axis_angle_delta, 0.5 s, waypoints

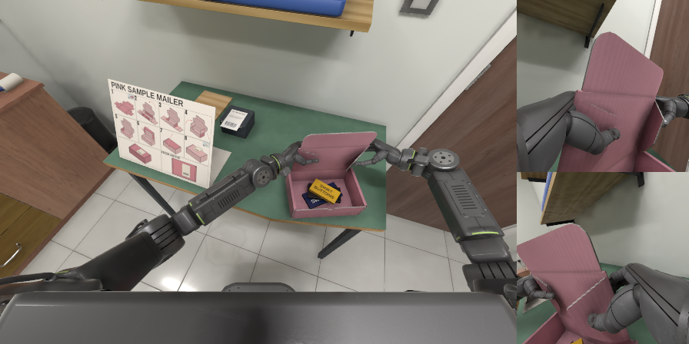R 510 -303 945, -7 86 -51, 97 17 16, 29, tips 12 18 104, 17 59 105, 4 60 105, -11 60 102, -23 62 92. L 513 -178 938, -1 -89 -45, -90 20 -38, 1, tips 24 -29 103, 17 -45 106, 3 -41 103, -10 -36 101, -24 -40 92. Base. Head 0 56. Camera 124 -2 1439, 55 0 -83, 0 -100 0

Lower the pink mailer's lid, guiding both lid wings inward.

right position: 0.4 0.1 0.1; rotation: 0.66 0.30 -0.69 0.1; gripper: 2.3; thumb: 0.1 0.0 0.0; index: 0.0 -0.7 0.0; middle: 0.0 -0.6 0.0; ring: 0.0 -0.9 0.0; little: 0.0 -0.7 0.0
left position: -0.1 -0.1 -0.2; rotation: 0.30 0.87 -0.39 0.7; gripper: 0.0; thumb: -0.2 -2.9 -1.5; index: -0.1 2.2 -1.0; middle: 0.1 0.7 -0.5; ring: 0.0 0.2 -0.1
base: 0.0 0.0 0.0
